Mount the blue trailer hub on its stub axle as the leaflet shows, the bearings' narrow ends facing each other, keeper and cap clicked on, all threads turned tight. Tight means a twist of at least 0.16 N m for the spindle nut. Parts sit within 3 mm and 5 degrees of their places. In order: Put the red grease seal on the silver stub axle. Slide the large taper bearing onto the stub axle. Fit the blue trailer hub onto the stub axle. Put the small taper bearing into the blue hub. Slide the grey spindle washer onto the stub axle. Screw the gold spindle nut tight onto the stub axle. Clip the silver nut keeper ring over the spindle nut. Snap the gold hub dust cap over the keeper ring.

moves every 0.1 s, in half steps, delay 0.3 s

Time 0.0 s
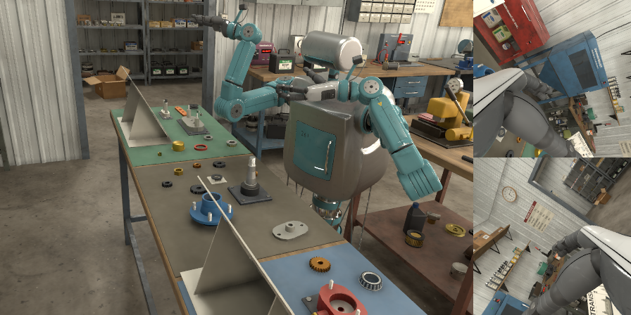C524 R466530635404483479478508597096t515488623i521606624m504606625e501607608 L549562540432483571571461558096t515512623i521394624m504394625e633615486

hold
Rm500498500
Ri498500500m500481499
Ri496500500m500456485
Ri495500500m501446462
Rm502461457
Ri498500500m502484470
Rm501496488
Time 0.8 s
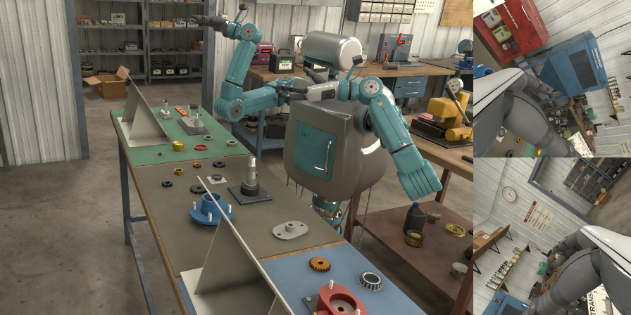C524 R466530635404483479478508597085t515488623i518605624m504571616e501607608 L549562540432483571571461558096t515512623i521394624m504394625e633615486

Rm500499494
Rm500500496
R500500498m500500497
R497496495503498503500
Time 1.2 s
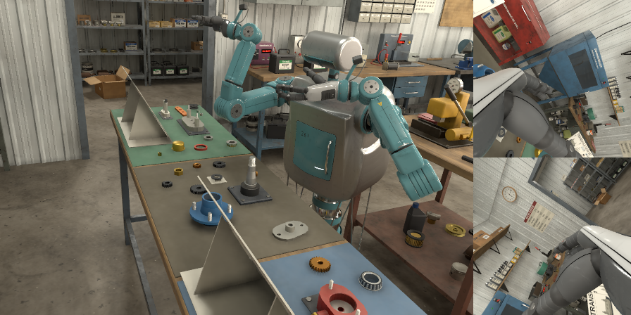C524 R466530635404483479478508597072t515488623i516605624m506544578e501607608 L549562540432483571571461558096t515512623i521394624m504394625e633615486

R493490485508496508500e488510519
R486484474515496513500e477518536
R479482460520492516500e472524547
R473486445525486519500e468530559
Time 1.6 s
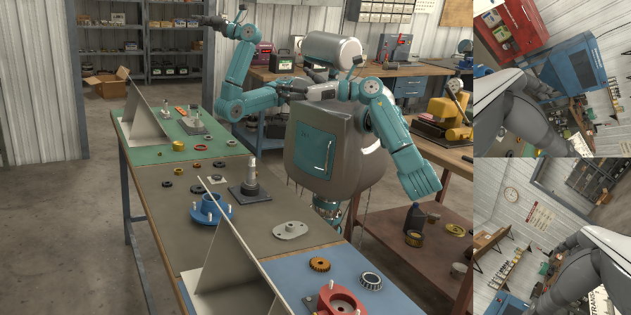C524 R465530634404481478477506597072t515488623i515606624m506544575e501608608 L549562540432483571571461558096t515512623i521394624m504394625e633615486

R467496428531480518500e465534574
R460514413536476514500e466538586
R453536400541472509500e469538599
R445566392544466502500e474536611
